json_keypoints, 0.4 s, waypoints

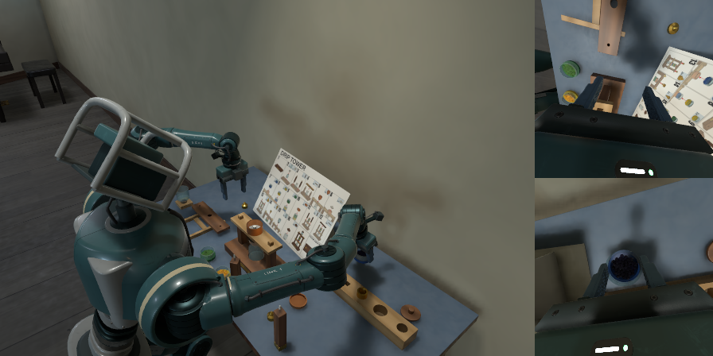R 677 -185 85, 35 -2 -94, 0 -100 1, 55. L 466 268 188, 0 0 -100, 100 -1 0, 71. Base. Camera -98 -717 924, 51 69 -51, 80 -60 -3
{"right": {"points": [635.0, -183.2, 197.6, 677.2, -147.6, 84.7, 676.9, -222.4, 85.8]}, "left": {"points": [465.8, 267.7, 308.1, 511.3, 267.4, 188.2, 420.8, 268.3, 188.0]}, "base": [0.0, 0.0, 0.000]}

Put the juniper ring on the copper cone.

{"right": {"points": [600.6, -145.2, 305.5, 642.4, -114.4, 192.6, 642.2, -179.4, 193.5]}, "left": {"points": [465.6, 267.8, 308.2, 511.2, 267.4, 188.3, 420.7, 268.4, 188.0]}, "base": [-0.1, -0.1, 0.000]}
